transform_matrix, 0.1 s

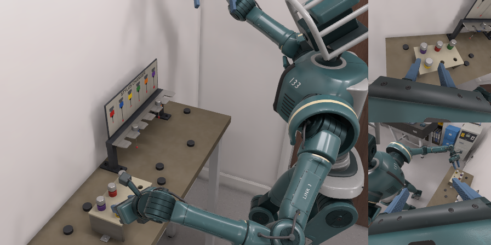R 377 -80 532, -21 77 -61, 89 41 21, 110. L 563 405 145, 61 -52 -61, -65 -76 0, 44. Base. Camera 285 1154 982, 12 -80 -59, -99 -15 1
right matrix: -0.410 0.888 -0.209 0.377 0.494 0.409 0.768 -0.080 0.767 0.212 -0.606 0.532; gripper: 0.110
left matrix: 0.464 -0.647 0.605 0.563 -0.389 -0.763 -0.517 0.405 0.796 0.005 -0.605 0.145; gripper: 0.044
base: 0.000 0.000 0.000

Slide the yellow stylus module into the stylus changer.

right matrix: -0.410 0.888 -0.209 0.377 0.494 0.409 0.768 -0.080 0.767 0.211 -0.606 0.532
left matrix: 0.464 -0.647 0.605 0.572 -0.388 -0.763 -0.517 0.397 0.796 0.005 -0.605 0.130
